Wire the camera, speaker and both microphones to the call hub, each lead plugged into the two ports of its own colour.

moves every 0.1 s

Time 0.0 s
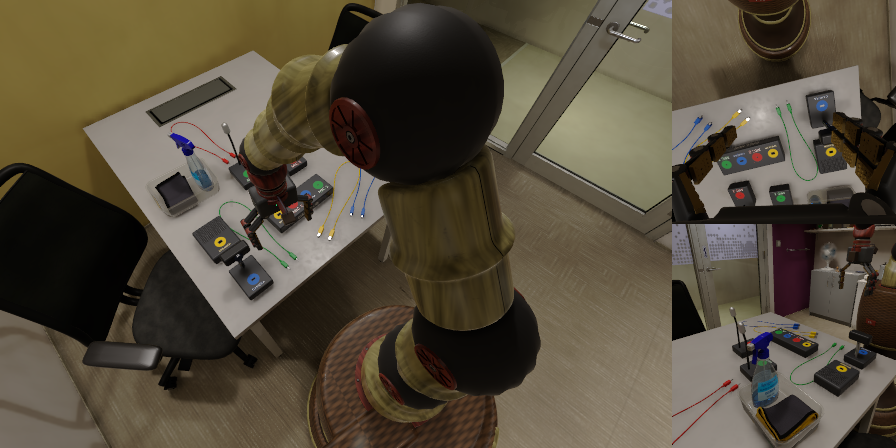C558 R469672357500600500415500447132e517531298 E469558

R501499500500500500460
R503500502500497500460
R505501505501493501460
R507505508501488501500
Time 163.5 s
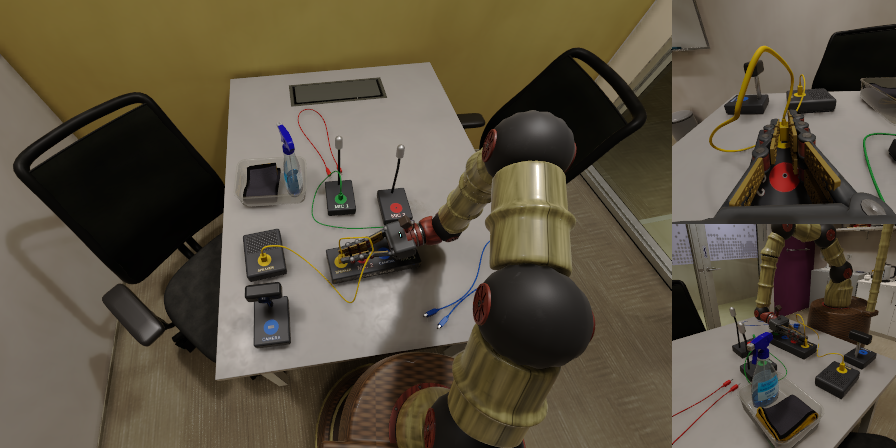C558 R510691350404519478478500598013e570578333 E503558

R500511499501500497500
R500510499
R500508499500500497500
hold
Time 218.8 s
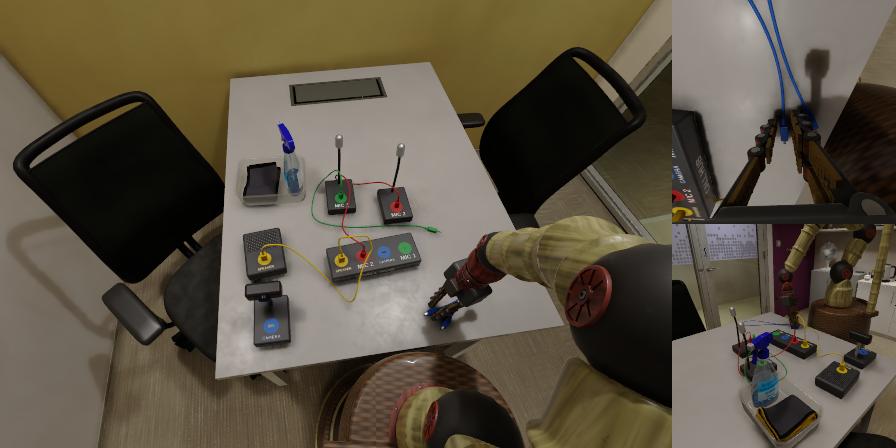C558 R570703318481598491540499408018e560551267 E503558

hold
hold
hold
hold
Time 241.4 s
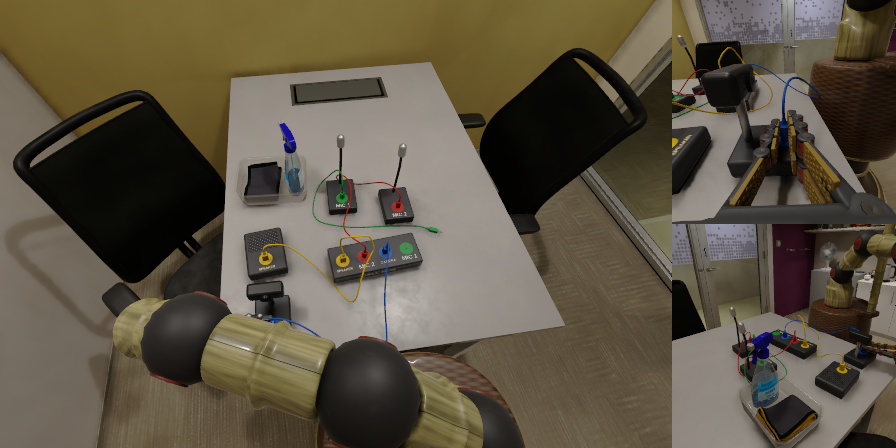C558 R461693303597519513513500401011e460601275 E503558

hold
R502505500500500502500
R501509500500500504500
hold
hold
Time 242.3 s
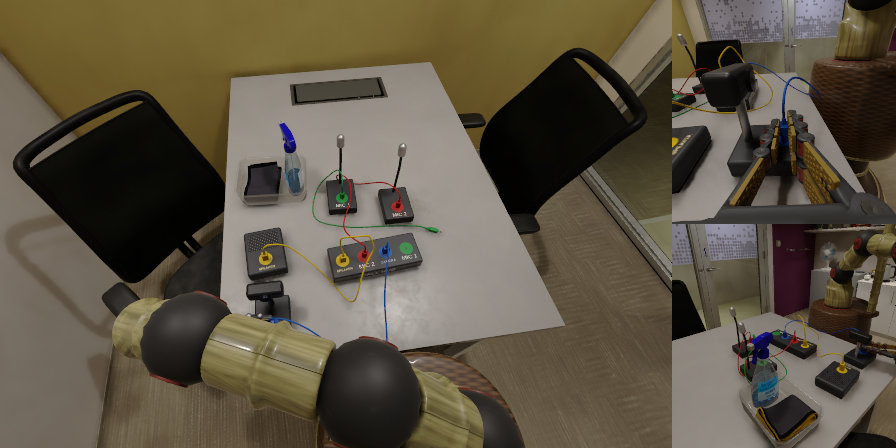C558 R461693303597520513514499401011e460600275 E503558

R500495499
hold
hold
hold
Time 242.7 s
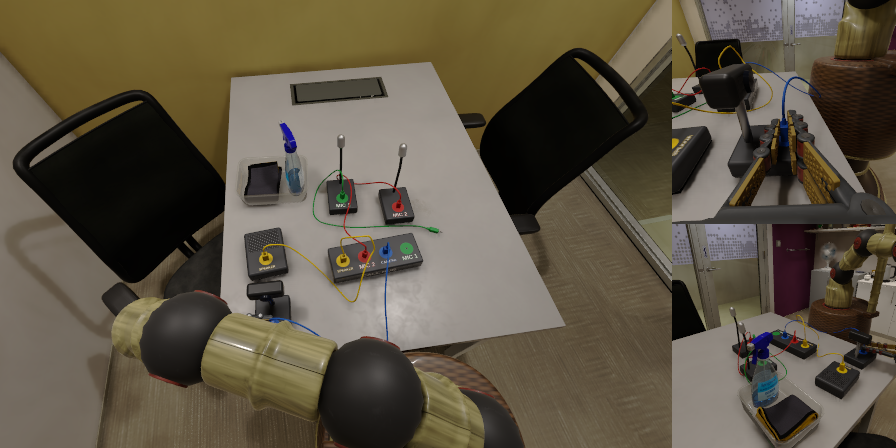C558 R461693302597520513514500401011e461599274 E503558

R500496499500500499518
hold
R501497499
hold
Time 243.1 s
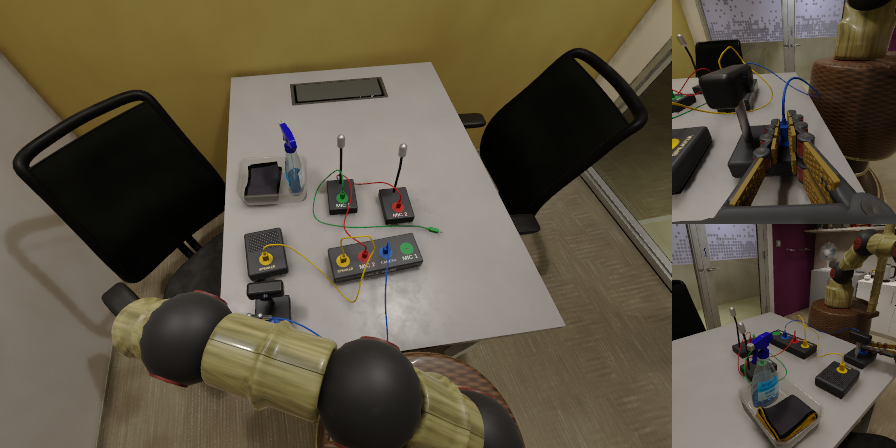C558 R461692302597520513513500401011e461599274 E503558

hold
hold
hold
hold
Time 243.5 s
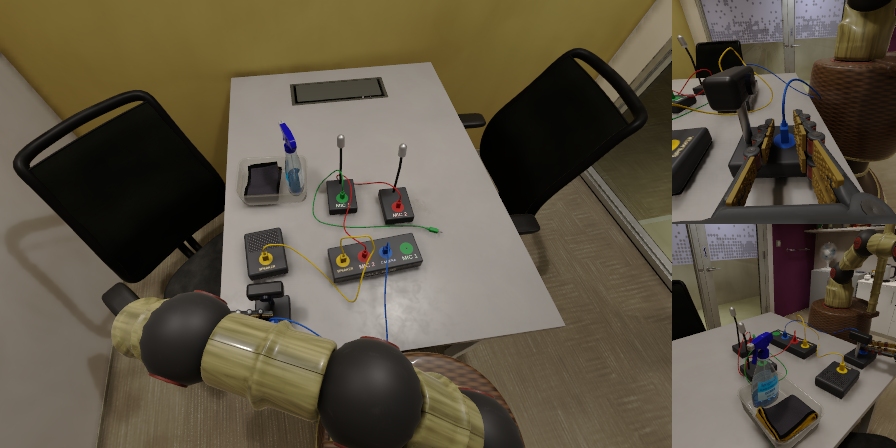C558 R461692303597520513514500401029e461599274 E503558

hold
hold
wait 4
R494497498
R486494497
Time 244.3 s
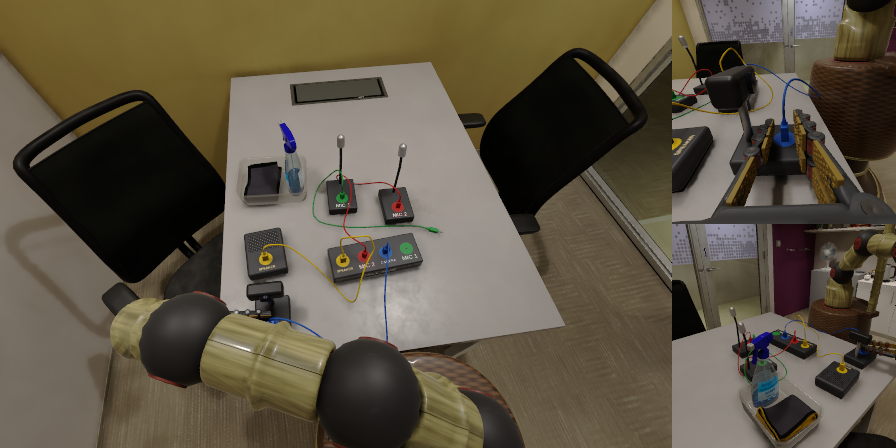C558 R459692302597520513514500401029e460600274 E503558

R480490495
R479486493
R480480490500501501500
R485468481500504503500
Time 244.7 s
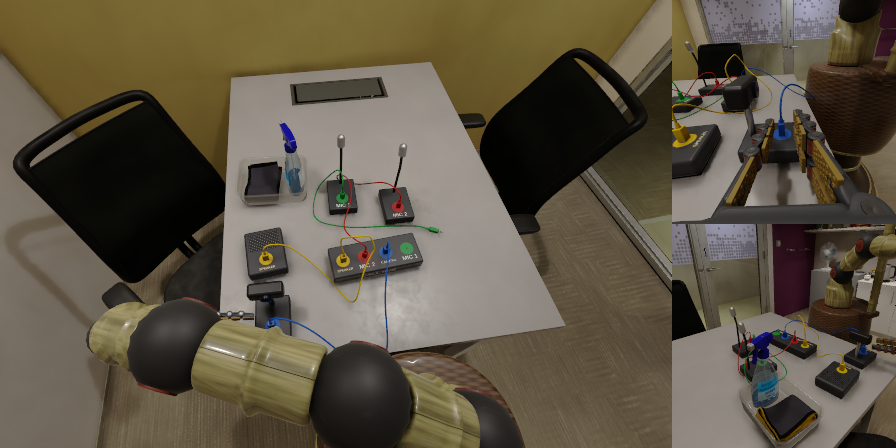C558 R450685299597521512512500401029e458600272 E503558

R494458476500508507500
R511460481500515513500
R525467491501522517500
R531474499502525518500
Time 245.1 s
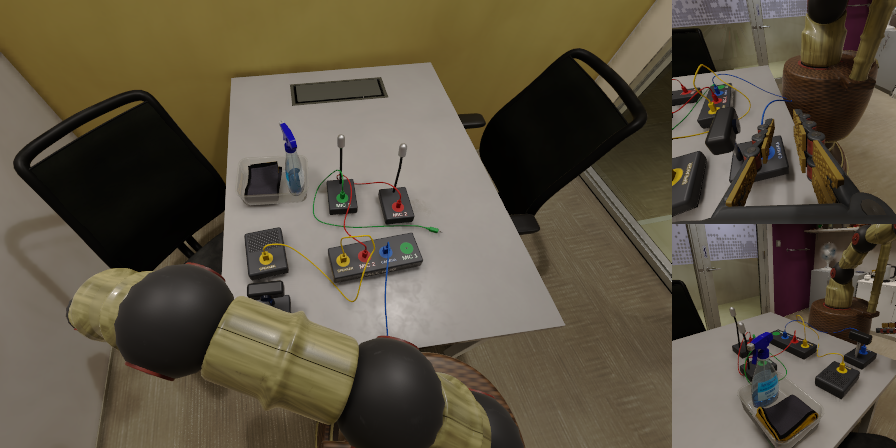C558 R455670293591539490489500401029e466577274 E503558

R532479502503526518500
R533483504505525517500
R535484506506525516500
R538485507507525514500
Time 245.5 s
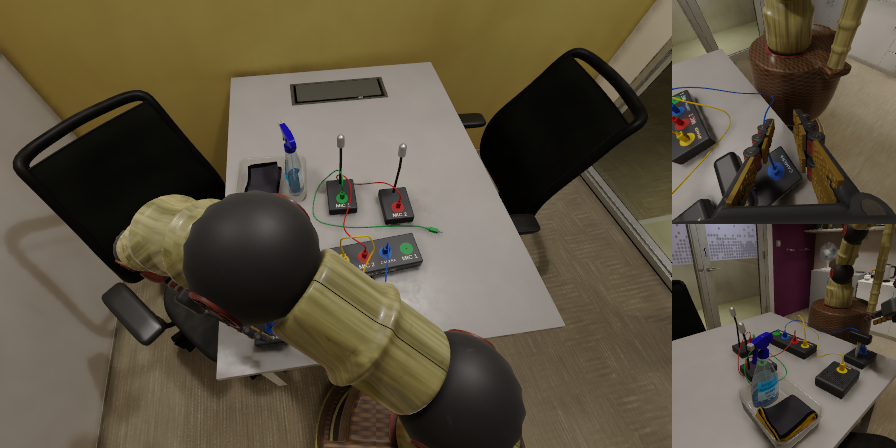C558 R469663295570561463454500411029e489556281 E503558

R540485509508524513500
R542486511509523511500
R543487513510523510500
R544489514510524509500
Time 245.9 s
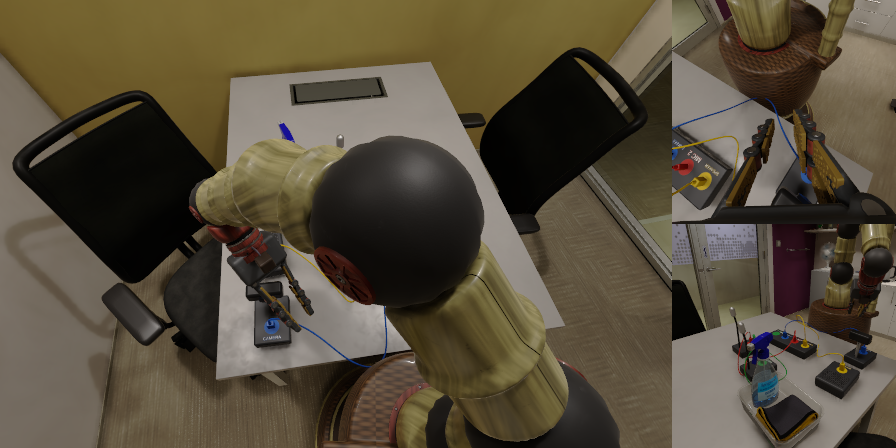C558 R484659300546575453429500430029e514541280 E503558

R545489516511525508500
R548490518512525507500
R549491520513526506500
R550492522513526504500
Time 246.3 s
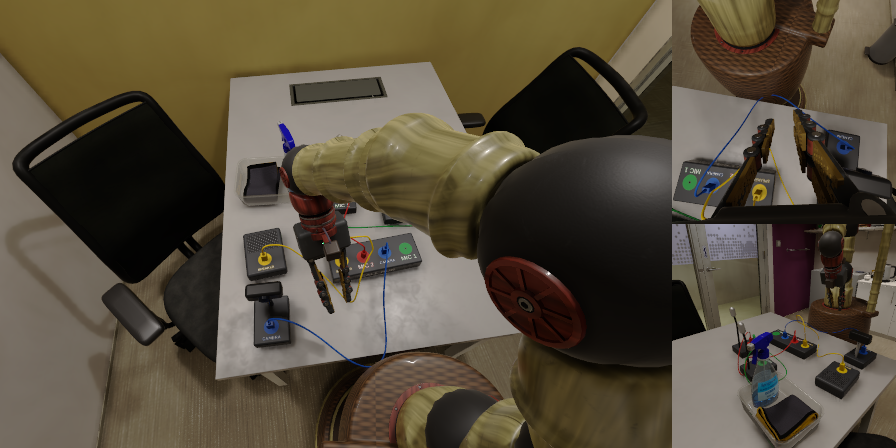C558 R506655309514588455405499468029e537532271 E503558

R550493524513527502500
R550495525513527500500
R549496526512527499500
R547497527512527498500
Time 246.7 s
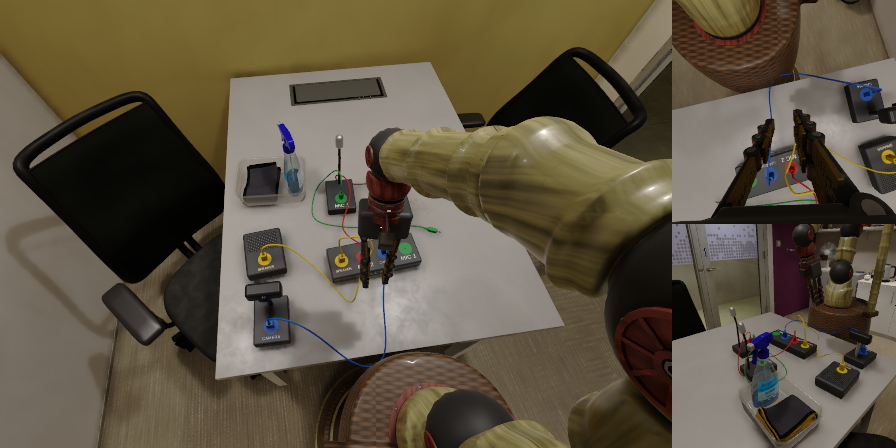C558 R526654321496595469400499509029e549529260 E503558

R545499528512528497500
R543500529511528495500
R541501529510528494500
R539503530510528493500
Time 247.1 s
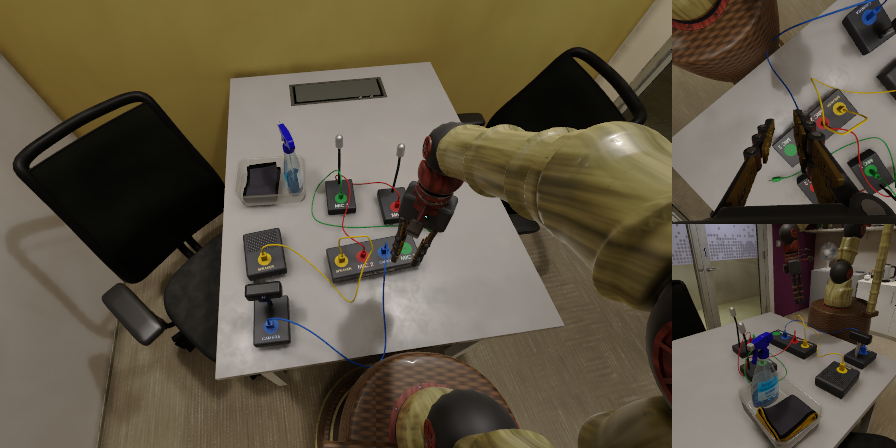C558 R544654334492599486413500549029e552528256 E503558

R536505530509529493500
R533506530508529493500
R531507531507529492500
R528508530506529492500
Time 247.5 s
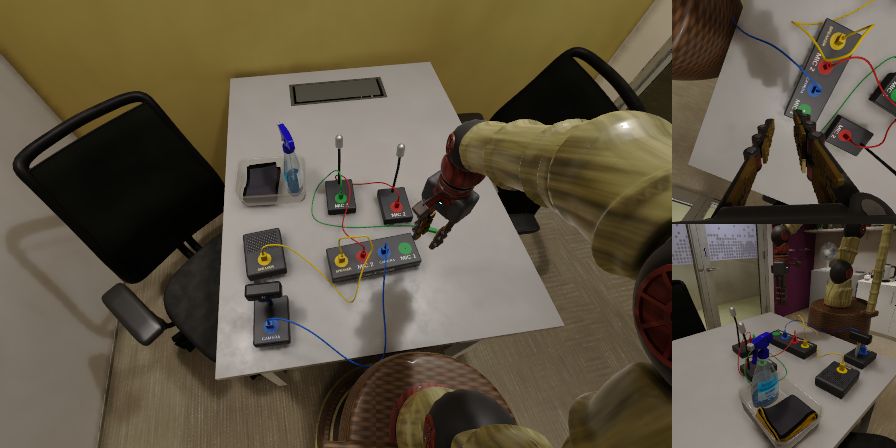C558 R557658347498600499442500582029e553529260 E503558

R524509529505529492500
R521510528504530491500
R519512529503530491500
R517514529502530492500
